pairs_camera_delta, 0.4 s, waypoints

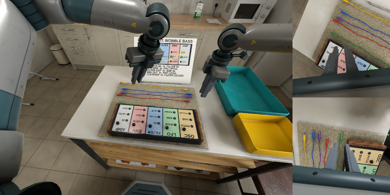R 282 -23 570, 0 68 73, -11 73 -68, 18. L -45 -79 529, -29 50 82, 85 -27 46, 18. Base. Head 6 47. Camera 564, 0 -68 -74

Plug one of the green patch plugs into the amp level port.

R: position x=+1 y=+19 z=+20 rotation rx=+0.4 ry=+0.4 rz=-0.3 | L: position x=-73 y=+34 z=+73 rotation rx=+11.1 ry=-22.1 rz=-11.6 | base forward=+0 left=+0 turn_left=+0.0
